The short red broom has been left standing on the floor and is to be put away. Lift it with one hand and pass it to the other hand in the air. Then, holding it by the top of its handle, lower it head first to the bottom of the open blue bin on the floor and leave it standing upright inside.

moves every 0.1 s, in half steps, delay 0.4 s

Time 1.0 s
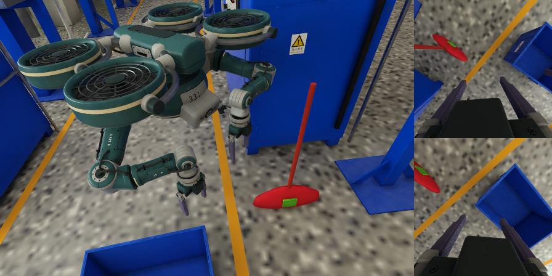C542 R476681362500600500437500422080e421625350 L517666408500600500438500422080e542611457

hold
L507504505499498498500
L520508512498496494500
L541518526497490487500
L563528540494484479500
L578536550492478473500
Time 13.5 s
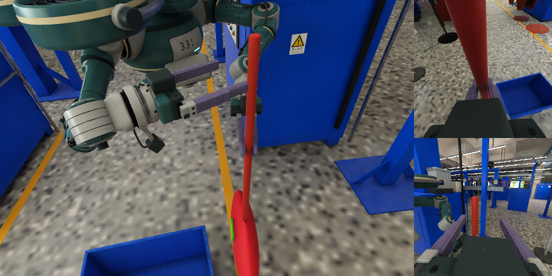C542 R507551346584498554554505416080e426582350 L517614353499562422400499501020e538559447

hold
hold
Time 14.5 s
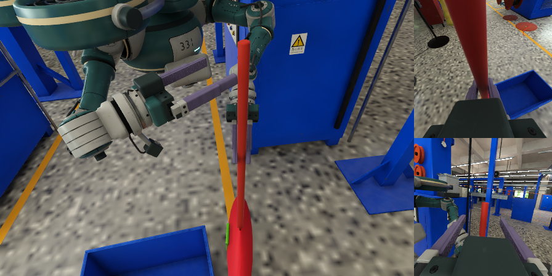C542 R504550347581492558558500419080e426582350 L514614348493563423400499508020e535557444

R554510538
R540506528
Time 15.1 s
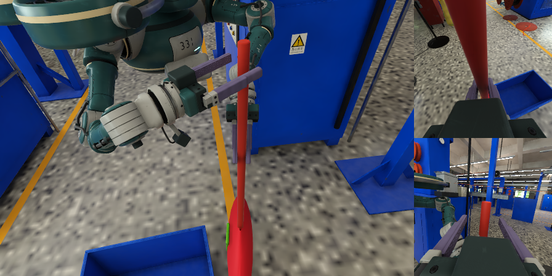C542 R517552356581492558558500419066e433585352 L514614348494562422400500508020e535558444

hold
R500500500500500500460
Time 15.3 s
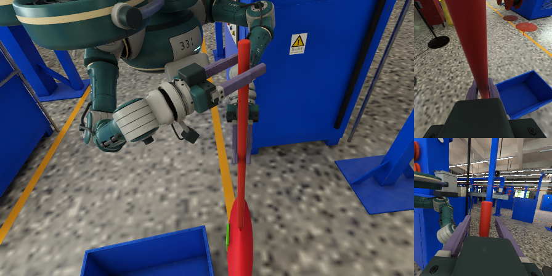C542 R520552357581492558558500419052e434586353 L514614348493563423400499508020e535557444

R500500500500500500460
R500500500500500500460
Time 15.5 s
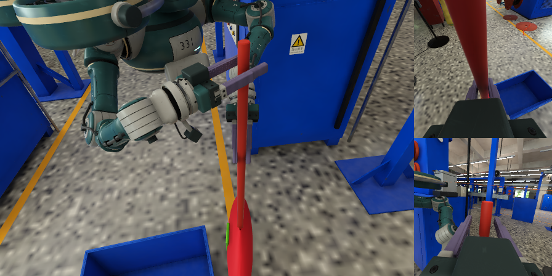C542 R520552358581492558558500419052e434586353 L514614348493562422400500508020e535558444

hold
R501500498500500500460
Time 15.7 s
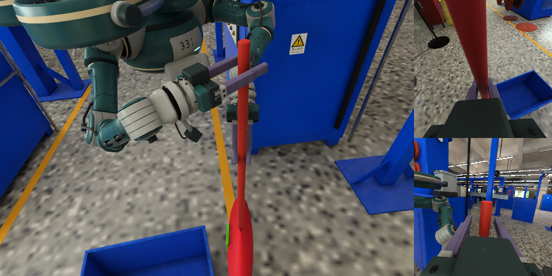C542 R520552358581492558558500419052e434586353 L514614348493563422400499508020e535557444

R499500497500500500463
R500498500
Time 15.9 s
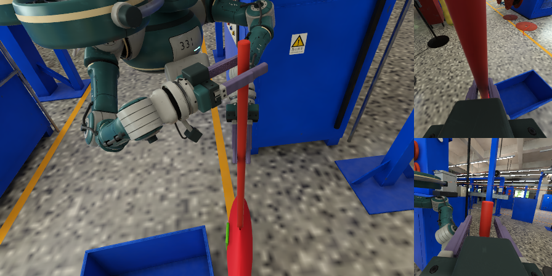C542 R520552358581492558558500419050e434586353 L514614348493562422400500508020e535558444

hold
L499498502501500503500
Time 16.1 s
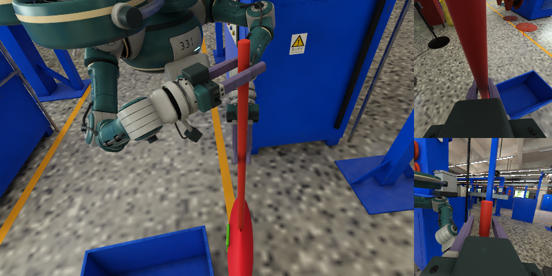C542 R520552358581492558558500419032e434586353 L514614348493563422400500508020e535557444

hold
hold
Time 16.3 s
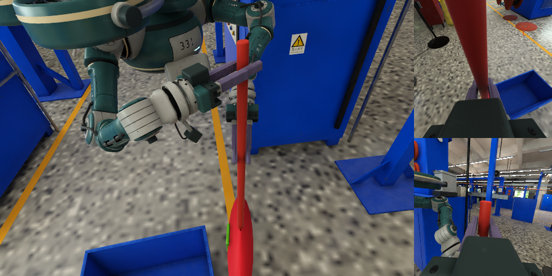C542 R520552358581492558558500419021e434586353 L514614348494562422400501508020e535558444

hold
L501502498501500503520
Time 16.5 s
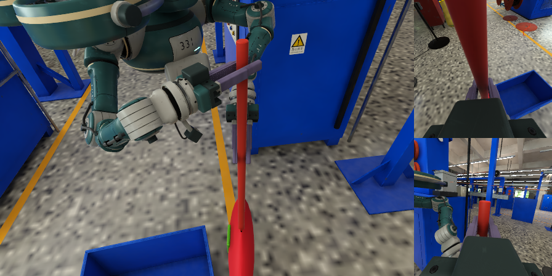C542 R520552358581492558558500419021e434586353 L514614348494562422400500508020e535558444

hold
hold
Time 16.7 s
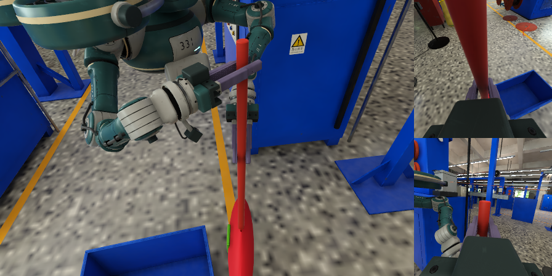C542 R520552358581492558558500419021e434586353 L514614348493562422400500509020e535557444

hold
hold
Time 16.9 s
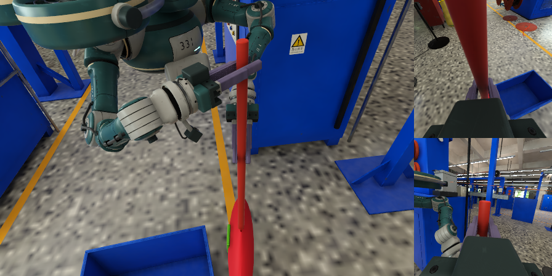C542 R520552358581492558558500419021e434586353 L514614348493562422400500509020e535557444

L499500502500500500500
L501500507500500500540
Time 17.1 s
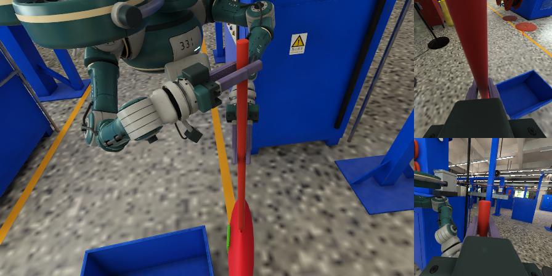C542 R520553358581492558558500419021e434586353 L514614347493562422400500509027e535557444

L502502516
R496498498 L504502532
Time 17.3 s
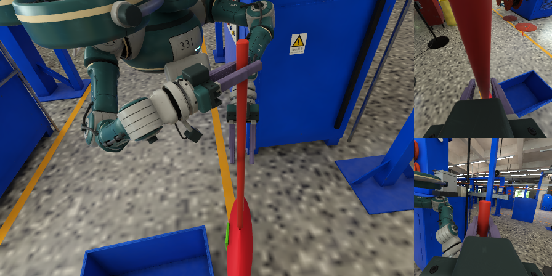C542 R520553358581491558558501419020e434586353 L514614348493562422400499509040e535557444

R493498497500502500500 L504500554
R486500492500506500500 L504500562e530500547
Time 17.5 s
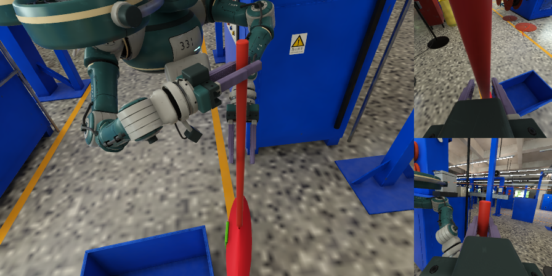C542 R520552358581492558558500419020e434586353 L514614349493562422400499509053e535557444

R477500488500512500500 L505502556
R463498480500516500500 L503504534
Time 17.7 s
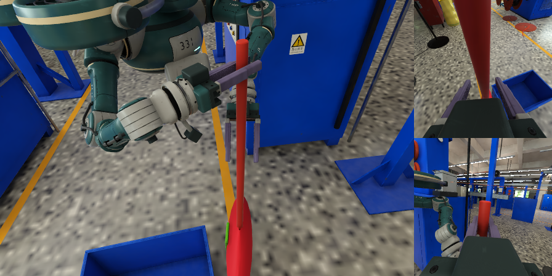C542 R520552358581492558558500419020e434586353 L514614351493562422400499509067e537558447

R450500475500520500500 L498504506
R438498467500526500500 L498502490
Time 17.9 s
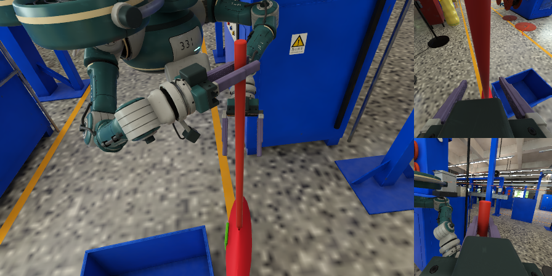C542 R519552357582492556556500417020e432586353 L515614358493562422400499508080e541558452

R428498464500530500500
R421498461500534500500 L499500497
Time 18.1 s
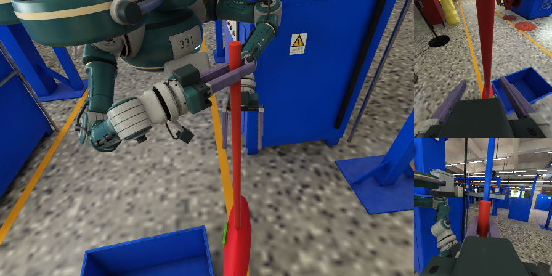C542 R515553355586492551551500414020e427587354 L515614362493562422400499508080e543559456

R412498457500536500500
R408498455500538500500
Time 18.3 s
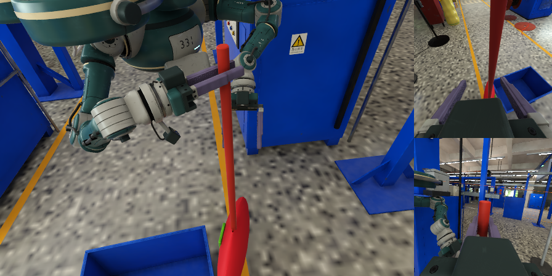C542 R509553352590491543543500410020e419588355 L515615361493562422400499509080e542559455

R407500453500538500500
R407500453501538498500
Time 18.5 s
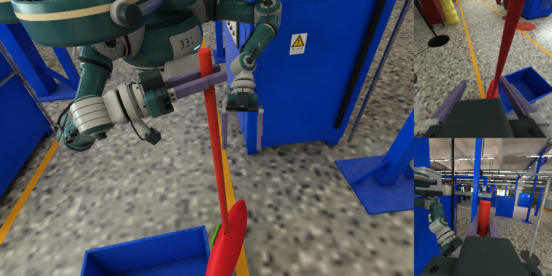C542 R501553348595491532532500405020e409589358 L515615361493562422400499509080e542559455

R407498453501538498500
R405498452501538498500
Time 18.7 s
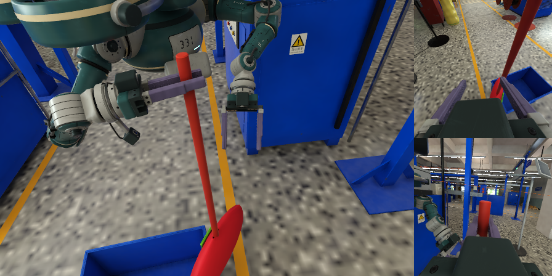C542 R491552343598492518518500402020e401591364 L515615361493562422400499509080e542559455

R403500451501538498500
R402500450501540498500
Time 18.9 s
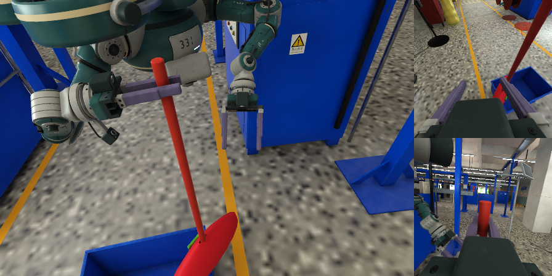C542 R482553339600492505505500400020e396593369 L515615361493562422400499509080e542559455

R402500450501540498500
R403500451501540498500
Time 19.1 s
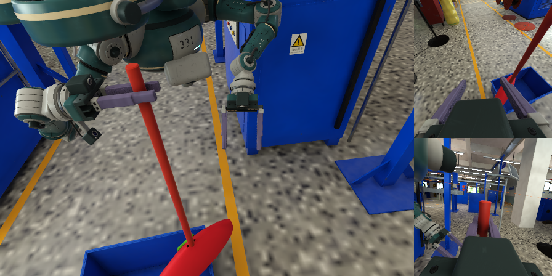C542 R472553334599492492492500400020e393595375 L515615361493562422400499509080e542559455

R402502450501540498500
R405506454501538498500
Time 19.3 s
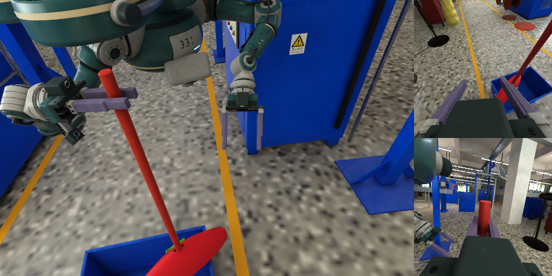C542 R462553329597492478478500403020e391597380 L515615361493562422400499509080e542559455

R411512459501534498500e489510526
R424518464501530498500
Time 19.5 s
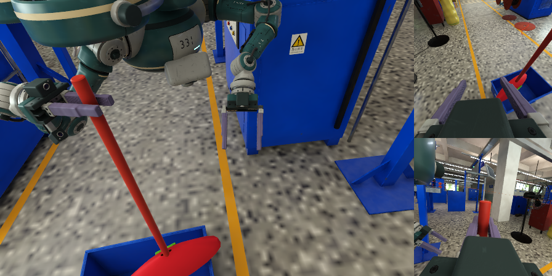C542 R452553325593492464464500407020e390598384 L515615361493562422400499509080e542559455

R439526470503524499500
R456536480501516498500
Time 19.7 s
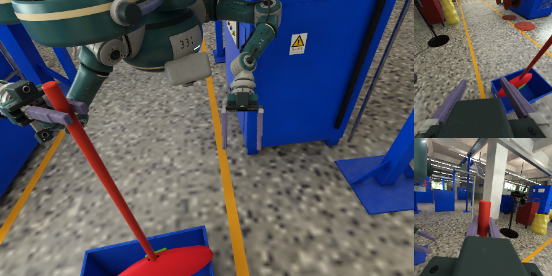C542 R442553320588492452452500412020e389598387 L515615361493562422400499509080e542559455

R477548488501510498500
R492564494
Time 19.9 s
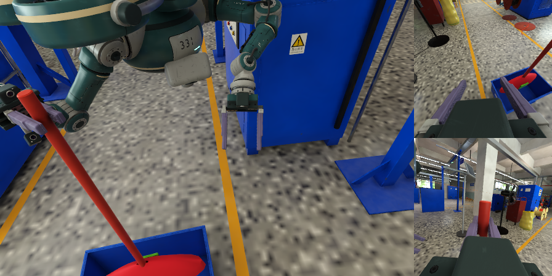C542 R434555317582492443443500418020e388600389 L515615361493562422400499509080e542559455

R499586497
R500602500
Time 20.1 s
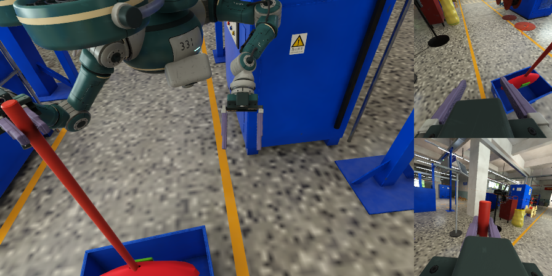C542 R429559314578492438438500422020e389601391 L515615361493562422400499509080e542559455

R500608500
R500610500
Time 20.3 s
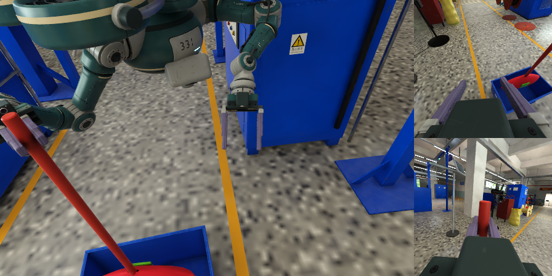C542 R428567314577491437436499423020e392604394 L515615361493562422400499509080e542559455

R501610498
R501612498
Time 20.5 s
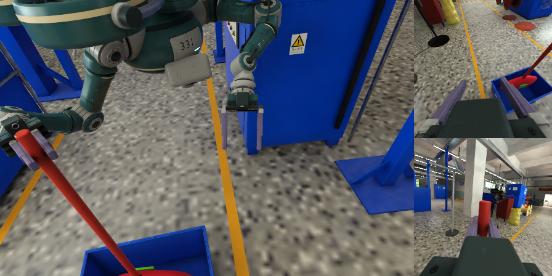C542 R428575314577491437436499423020e397608398 L515615361493562422400499509080e542559455

R501612498
R500610500
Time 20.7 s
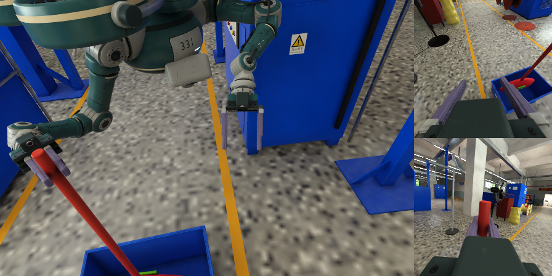C542 R428587314577491437436500423020e402610400 L515615361493562422400499509080e542559455

R500606500
R500596500
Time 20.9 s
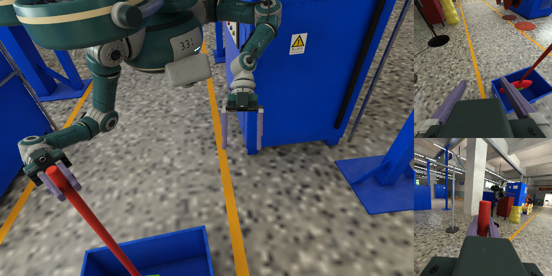C542 R428599314577490437436500423020e405612402 L515615361493562422400499509080e542559455

R501582498
R499560497
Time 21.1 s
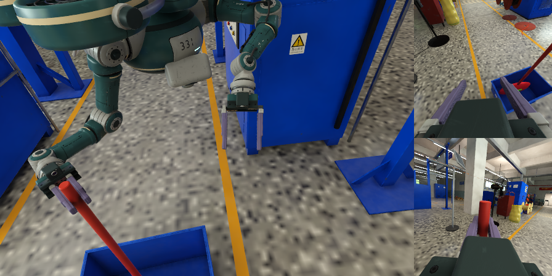C542 R428610314577490437436500423020e408613401 L515615361493562422400499509080e542559455

R499540497504500502500
R499524497
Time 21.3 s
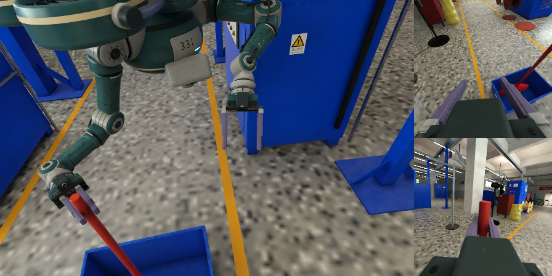C542 R428621314577490437436500423020e409613399 L515615361493562422400499509080e542559455

R500516500
R500512500
